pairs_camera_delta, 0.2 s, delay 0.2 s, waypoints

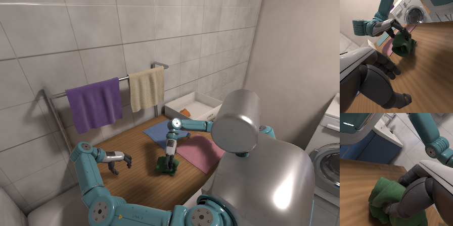R 1 279 891, -7 97 25, -26 22 -94, 17, tips 14 23 125, 22 53 126, 4 58 126. L -233 278 835, 19 79 59, -84 44 -32, 46, tips 15 -16 124, 21 -77 125, 4 -77 125. Base. Camera 762, -1 -86 -51

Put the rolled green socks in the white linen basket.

R: position x=+2 y=-36 z=-16 rotation rx=+2.6 ry=+2.8 rz=+0.8 grip=-17 thumb thumb_x=+2 thumb_y=+14 thumb_z=-3 index index_x=-2 index_y=-7 index_z=-3 middle middle_x=+0 middle_y=-5 middle_z=-2 | L: position x=+0 y=+1 z=+0 thumb thumb_x=+0 thumb_y=+0 thumb_z=+0 index index_x=+0 index_y=-1 index_z=+0 middle middle_x=+0 middle_y=+0 middle_z=+0 | base forward=+0 left=+0 turn_left=+0.0
